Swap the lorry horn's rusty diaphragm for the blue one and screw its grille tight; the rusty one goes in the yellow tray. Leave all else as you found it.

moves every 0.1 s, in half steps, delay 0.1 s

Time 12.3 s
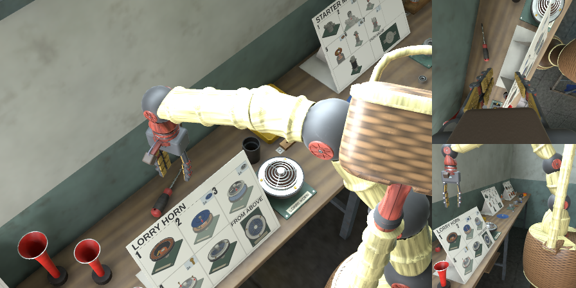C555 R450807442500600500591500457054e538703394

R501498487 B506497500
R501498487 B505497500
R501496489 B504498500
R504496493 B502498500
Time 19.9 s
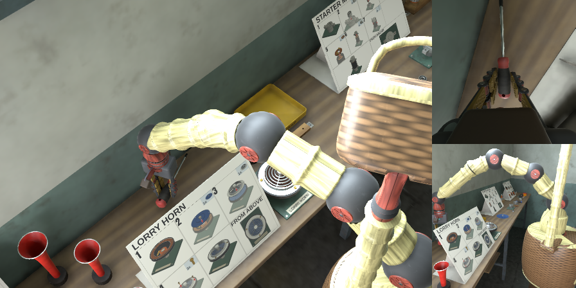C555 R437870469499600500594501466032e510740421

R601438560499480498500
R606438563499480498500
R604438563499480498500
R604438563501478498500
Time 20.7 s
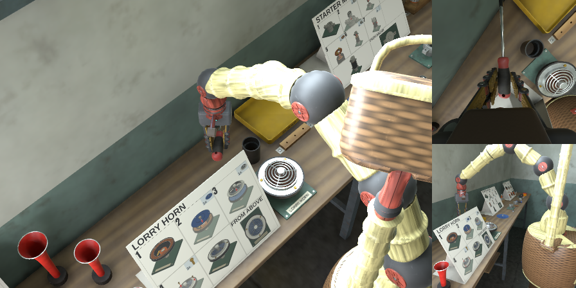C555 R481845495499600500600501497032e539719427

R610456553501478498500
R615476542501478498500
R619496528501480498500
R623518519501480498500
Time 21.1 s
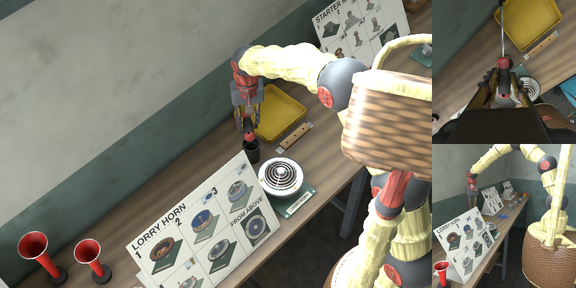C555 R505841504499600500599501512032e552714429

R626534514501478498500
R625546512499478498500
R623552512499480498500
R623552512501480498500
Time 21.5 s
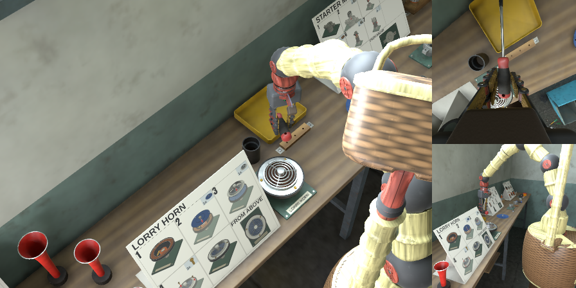C555 R531850507499600500596501528032e563714432

R623552510501478498500
R625552510501478498500
R625554510501480498500
R623554510502480499500
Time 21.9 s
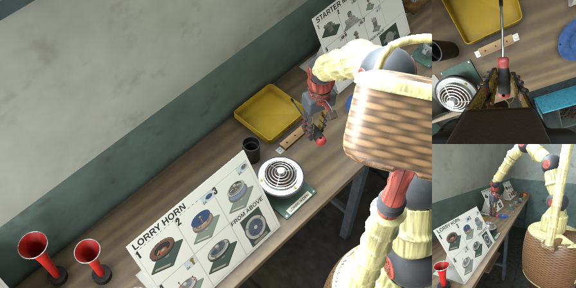C555 R558862509499600500590501543032e573717438

R621554511502478499500
R609554512501480498500
R593554508501484498500
R566550505501490498500
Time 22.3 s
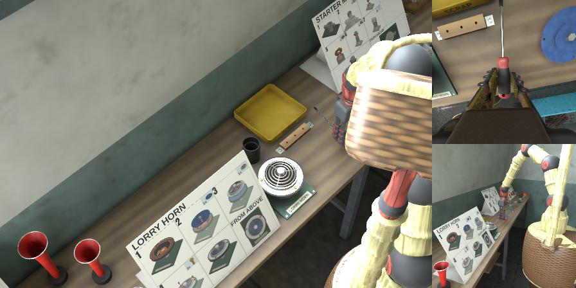C555 R581874511499600500583501556032e585723445

R538544502501494498500
R515534500
R504524499
R499510498
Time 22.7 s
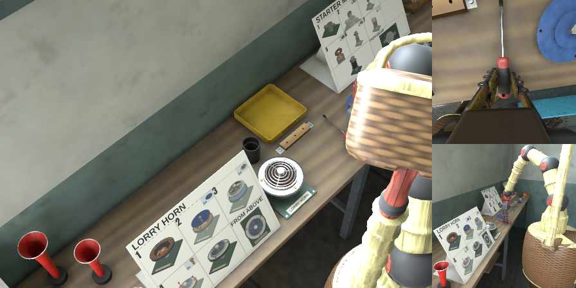C555 R586883512500600500582500558032e587729449

R499502496
R499500498
hold
hold
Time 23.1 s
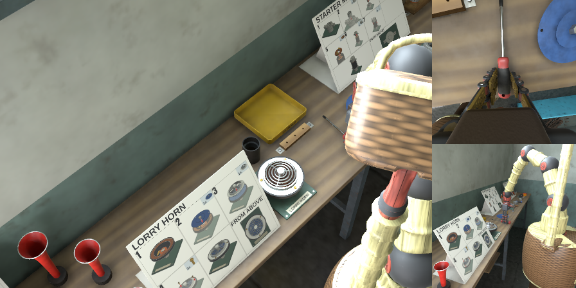C555 R586883512500600500582500558032e587729450

R499500498500500500517
hold
hold
hold
hold
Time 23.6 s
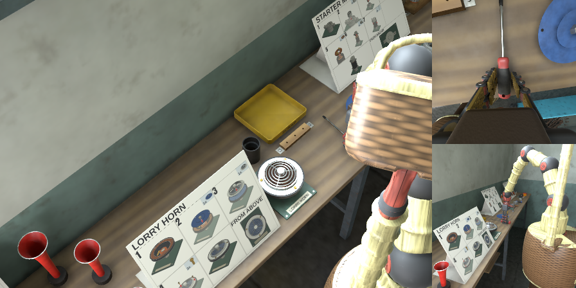C555 R586884512500600500582500558044e587729450

hold
hold
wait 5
R497498497
hold
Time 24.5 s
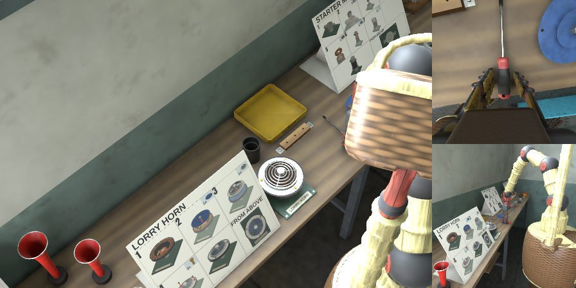C555 R586884512500600500582500558049e587729450

hold
R499496496
hold
R499494498
R499486498
R499472498502502501500
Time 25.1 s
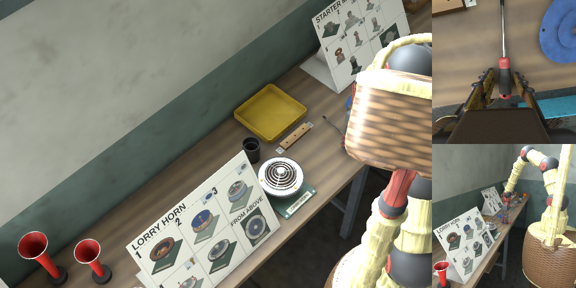C555 R586884511500600500582500558049e587729449

R503458495505510503500
R504448491508522508505
R507450486514540515500
R507460481518556522500
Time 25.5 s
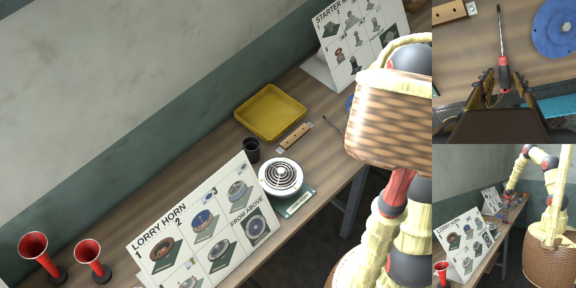C555 R586876511497600504586500551049e588723444

R509472479518562528500
R509480479517562531500
R510482483515562533500
R509482481512560536500
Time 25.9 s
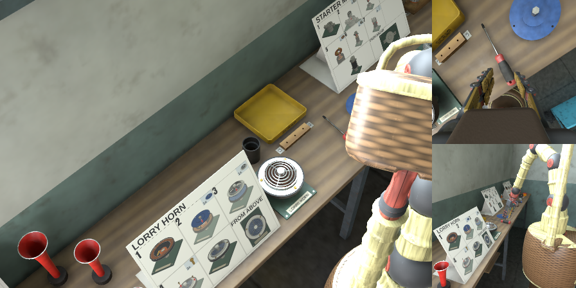C555 R588870506483596524599517505054e595717430

R509482481510560539500
R511484478509562547500
R512486476509566556500
R514490475506568562500e529528463
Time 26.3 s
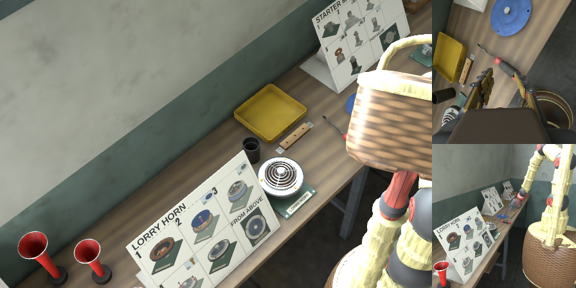C555 R590867503469585542581547464054e599721415

R514492475502566568500
R517496477498560571500
R517500477497556575500
R516506475494550578500
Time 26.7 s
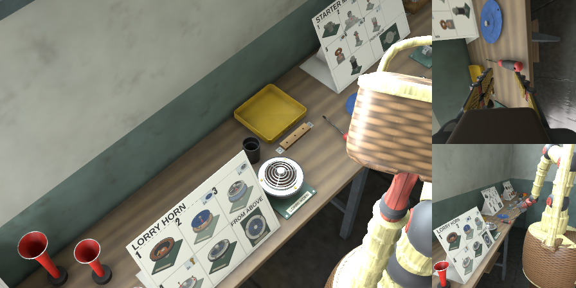C555 R594866498456565561524575438054e608728414

R516508475491546583500
R517512479490540586500
R515514479488534586500
R515518479488528586500
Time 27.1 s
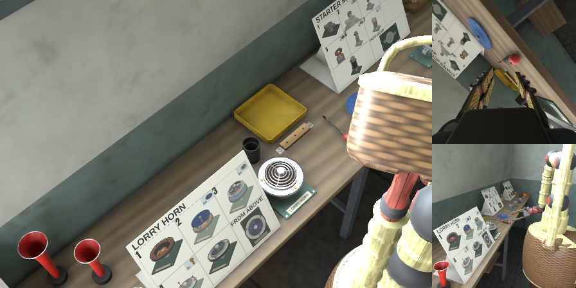C555 R598868493447539575458565436054e623742421

R513520480487522584500
R505530486490514571500
R498538499494508553500
R488540509496502532500
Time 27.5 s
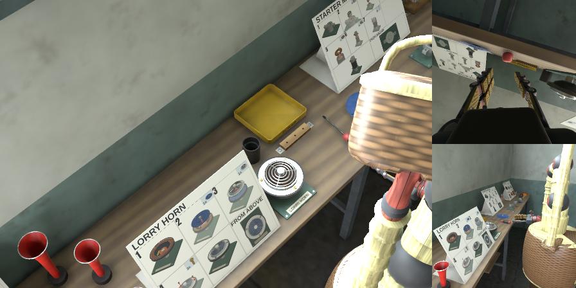C555 R600874491443514581423526441054e635763429

R483536515497500513500
R485524514
R488510507
R494502502
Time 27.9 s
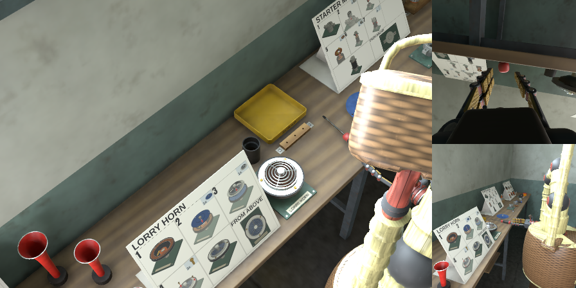C555 R598881494442509581421517441054e635771434

hold
hold
hold
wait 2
R495498503
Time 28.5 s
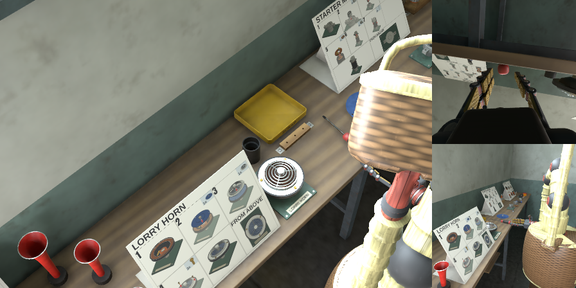C555 R597881495442510581421517442054e635771434

R490498511500500500493
R483500523
R478504533500502500500
R470506541
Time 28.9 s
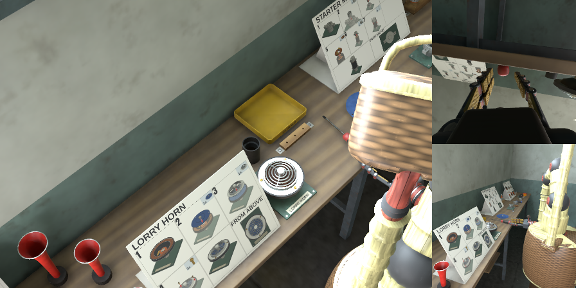C555 R595882499442509581421517441054e631772438

R468504542
R471502537
R476500527
R486500516
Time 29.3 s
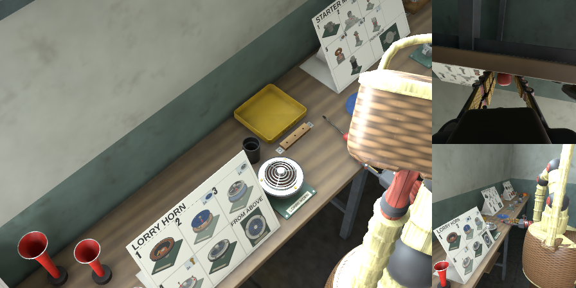C555 R589884508443509581420517442047e624773443

R492498508
hold
hold
R499496496500500500460
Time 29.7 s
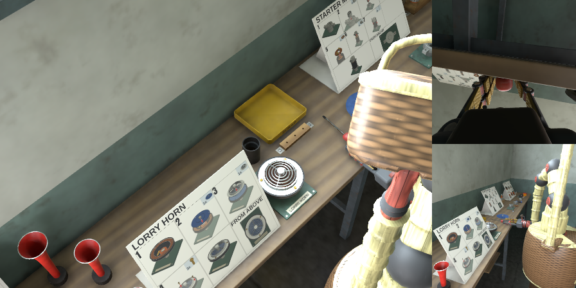C555 R588884509443510581420517442047e623773444

R499496496500500500460
R499496498500500500460
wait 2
R499498498500500500460
R499498498500500500462
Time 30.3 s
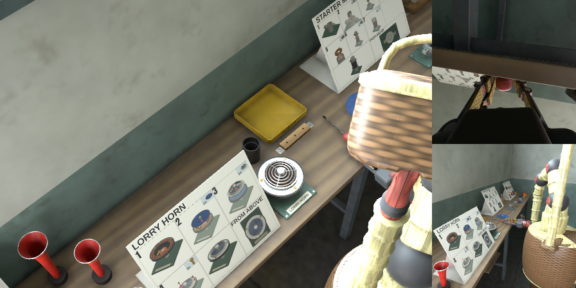C555 R588884510443510581420517442034e623773444

hold
hold
hold
hold
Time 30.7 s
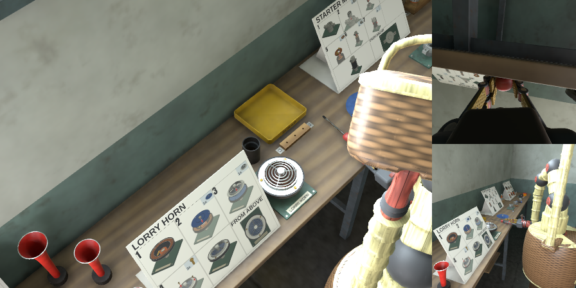C555 R588884510443510581420517442030e623774444

hold
hold
hold
R499488496
R499480496
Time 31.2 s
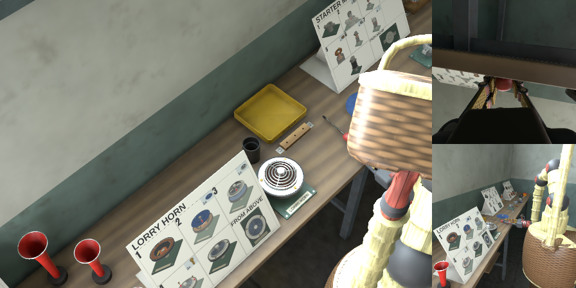C555 R588884510443510581420517442030e623773444

R499470498
R498466499
R498468499
R499476498
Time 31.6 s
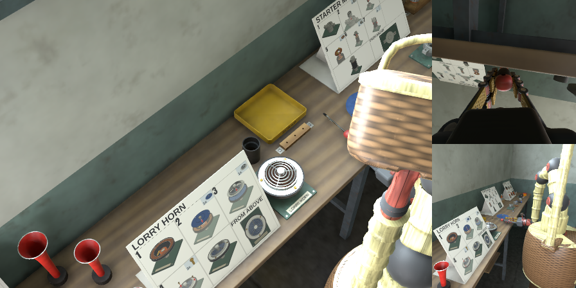C555 R588878510443510582420517442030e622767442

R499486498
hold
R499496496502500499500
hold
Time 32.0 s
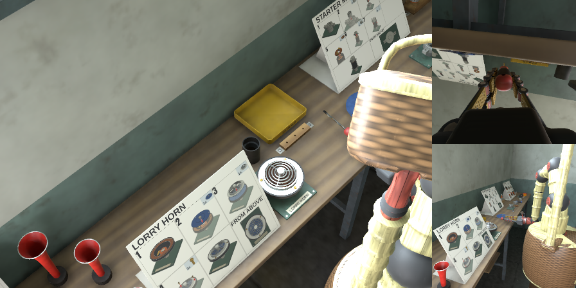C555 R588877510443510581420517442030e622766442

hold
R494482500502500493500
R487464499504498482500
R477440498507494463500
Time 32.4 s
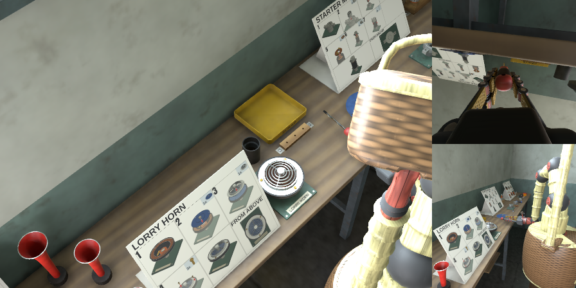C555 R587875510443511582421520442030e620761440

R466420497510490445500
R459414492511484435500
R455418487512480430500
R452418484513474426500
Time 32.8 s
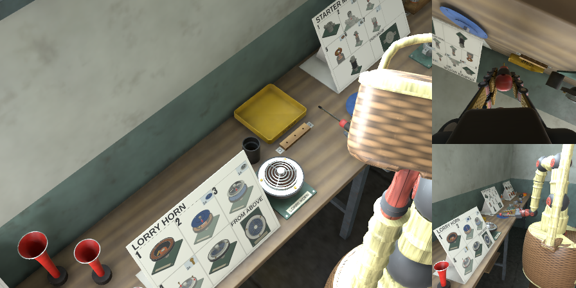C555 R580859509445530578442553439030e607734426

R446416477512466420500
R443416472511460418500
R442420468511454418500
R442428468508446421500
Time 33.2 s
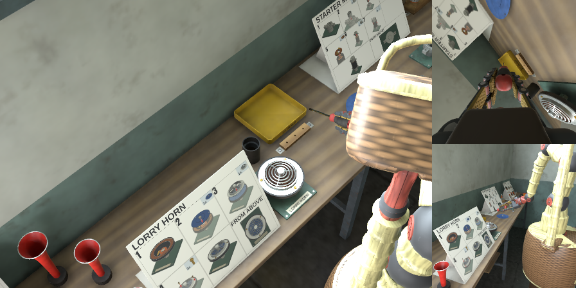C555 R568842504452555568499577437030e592712401

R442436470504442424500
R451446478503444433500
R461460486501452450500
R468470488498458461500
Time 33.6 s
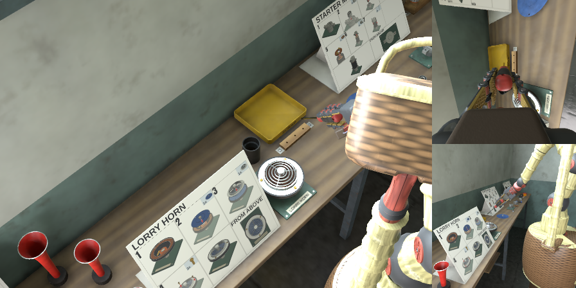C555 R556830498463577553561563452030e586698392

R469474486497460466500
R469476486497460468500
R467478486496460470500
R467480486494460471500
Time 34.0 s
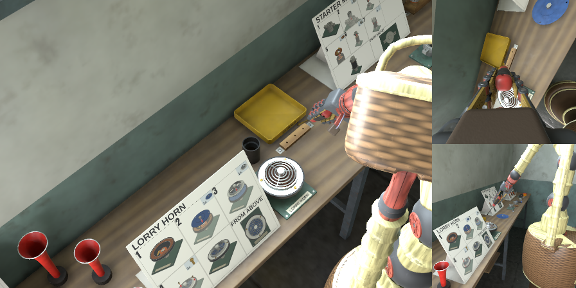C555 R549825495471586542586543473030e583690394

R465480487492456469500
R456476483488442462500
R447472481484428457500
R441476483480420458500
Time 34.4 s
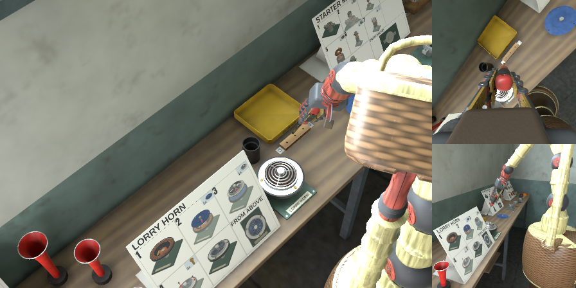C555 R540820492481595526598517508030e578690397

R441484483478420464500
R451500486479432475500
R463516487483448482500
R481526491489468490500
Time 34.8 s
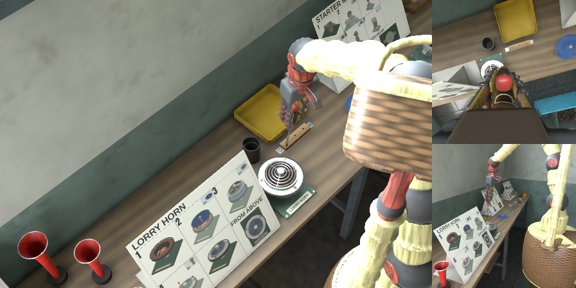C555 R528818489497600505582500557030e569694407

R493526496495484495500
R501520496
R501510498498498501500
hold
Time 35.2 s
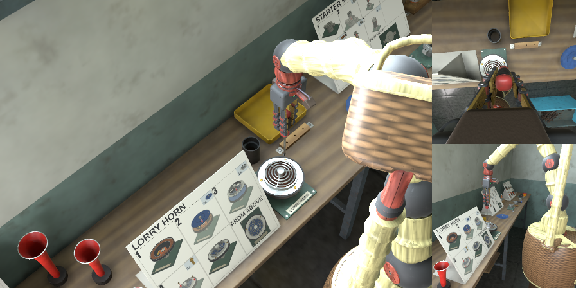C555 R526824489500600501575500566030e567696411

R502498499
hold
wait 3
R506496498
R506496500
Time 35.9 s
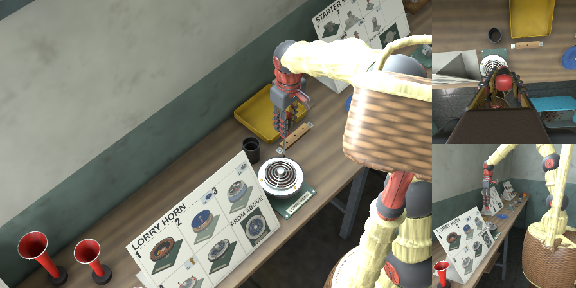C555 R526824489500600500575500566030e567696411

hold
hold
hold
hold
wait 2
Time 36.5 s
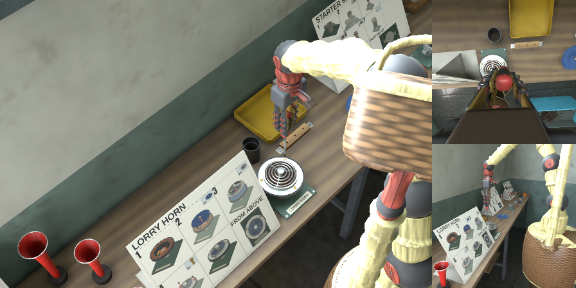C555 R526824489500600500575500566030e567696411

R505508497
R507516494
R505512497
hold
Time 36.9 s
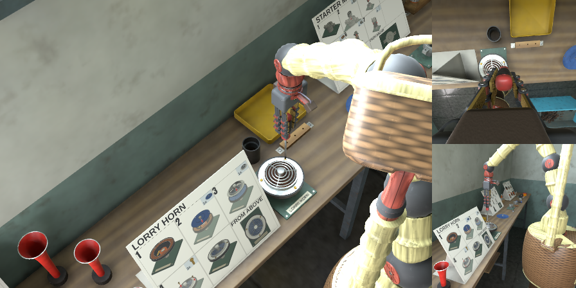C555 R527827488500600500575500566030e566696412

hold
R503496497
hold
R501502498
R502506499
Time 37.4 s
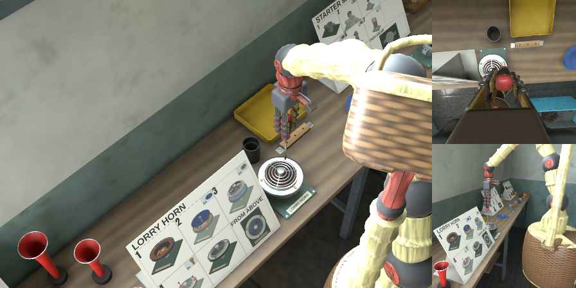C555 R527827488500600500575500566030e566696412

R502506499
hold
hold
R502498499
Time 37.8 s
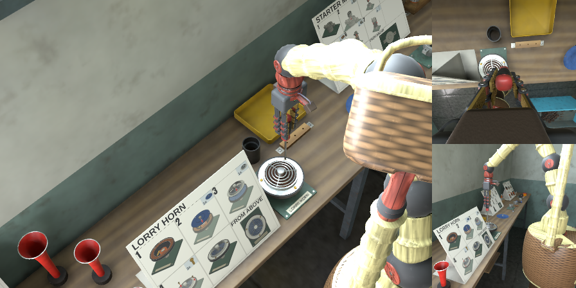C555 R527827488500600500575500566030e566697413

R502492499
hold
hold
R503494497
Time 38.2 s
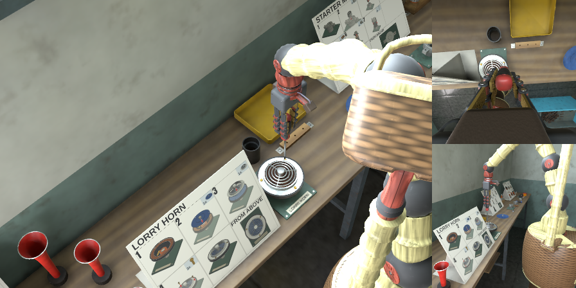C555 R527827489500600500575500566030e566696412

hold
R502496499
R502502501
R502506501
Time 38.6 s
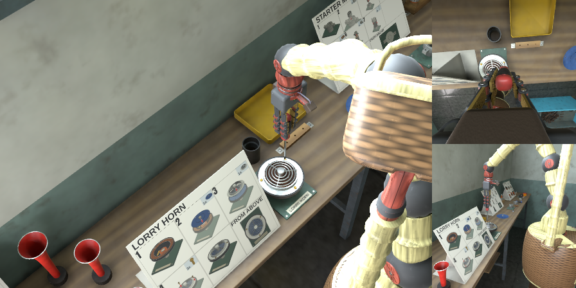C555 R527827489500600500575500566030e566696413

hold
R502498499
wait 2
R501498498500458500500
R501498498500416500500
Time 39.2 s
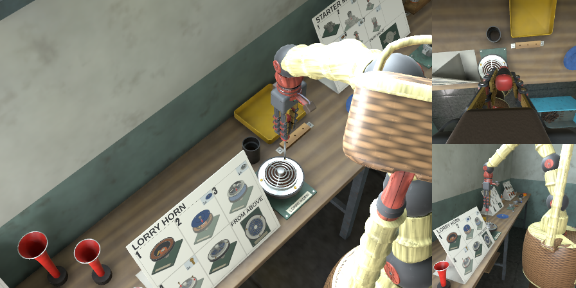C555 R526828489500600500573500568030e566697413

R503498497500400500500
R504498499500398500500
R504498499500398500500
R504498499502398499500
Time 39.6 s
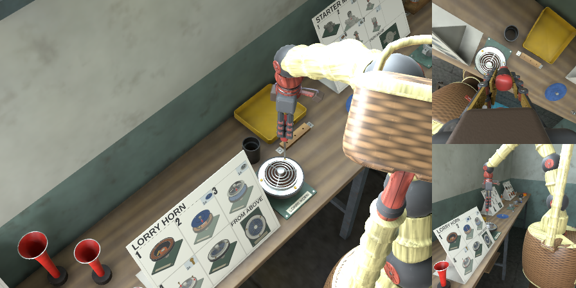C555 R526828489500600500507500600030e566697413

R503498497502398499500
R502498499502398499500
R502498499502398499500
R502498499502398499500
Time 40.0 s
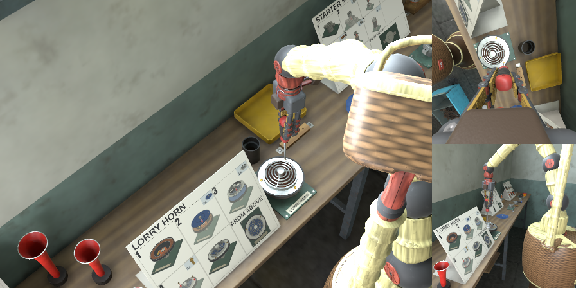C555 R526828489500600500437500577030e566697413

R504498499502398499500
R504498499502398499500
R504498499502400499500
R504498499502406499500
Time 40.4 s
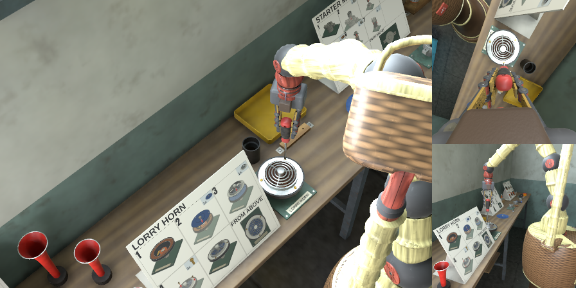C555 R526828489500600499402500521030e566697413

R504492499502446499500
R502488499502496499500
R502486499502548499500
R501492498502586501500
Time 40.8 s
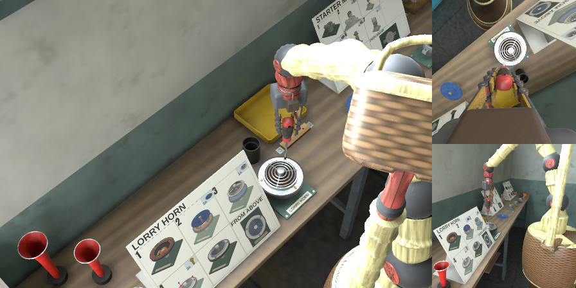C555 R526827489500600500401500487030e566697412

R503496497501602502500
R504496499500606500500
R504496499498606501500
R502496499500604500500
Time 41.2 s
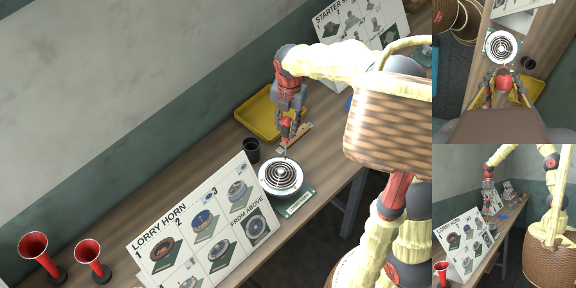C555 R527826489500600500419500559030e566697412

R502496499501604502500
R502496499501606502500
R504496499500606500500
R504496499500606500500
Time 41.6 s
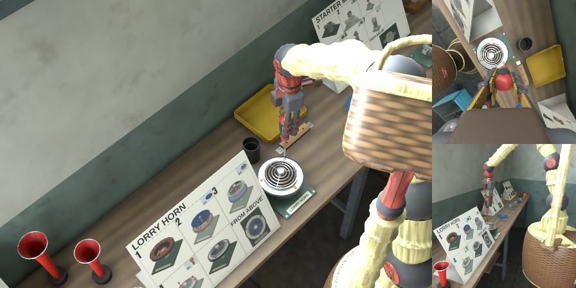C555 R527826489500600500484500599030e566697412

R501498498500606500500e494500510
R503498497499606502500
R504496499499606502500
R504496499501606502500
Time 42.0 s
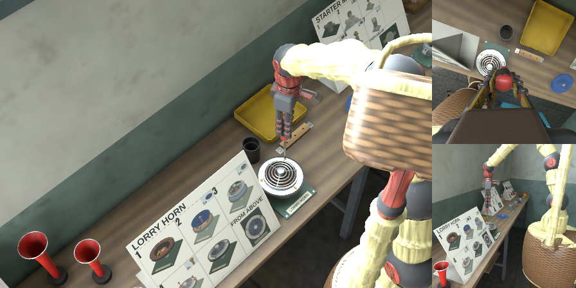C555 R527827489500600500559500581030e566696412

R502496499500606500500
R501496498500598500500
R503496497500560500500
R504496499500522500500
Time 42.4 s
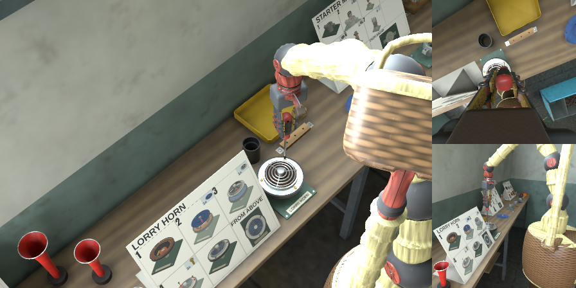C555 R526827489500600500596500526030e566697412

hold
hold
R501502498
R501506498
